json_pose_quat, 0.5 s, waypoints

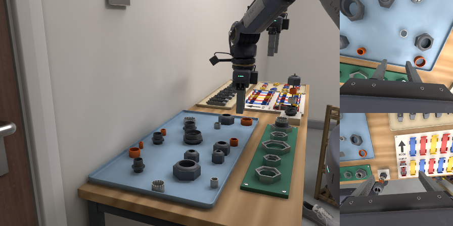R 372 -404 1056, 1 0 -100, 0 -100 0, 110. L 425 -139 905, 0 0 -100, 12 -99 0, 46. Base. Camera 240 806 1164, 39 -88 -28, -91 -41 -1
{"right": {"position": [0.372, -0.404, 1.056], "rotation": [0.000, 1.000, 0.000, 0.004], "gripper": 0.110}, "left": {"position": [0.425, -0.139, 0.905], "rotation": [0.001, -0.998, -0.061, 0.000], "gripper": 0.046}, "base": [0.000, 0.000, 0.000]}

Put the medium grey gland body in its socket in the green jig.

{"left": {"position": [0.562, -0.085, 0.888], "rotation": [0.000, -0.992, -0.127, -0.002]}}
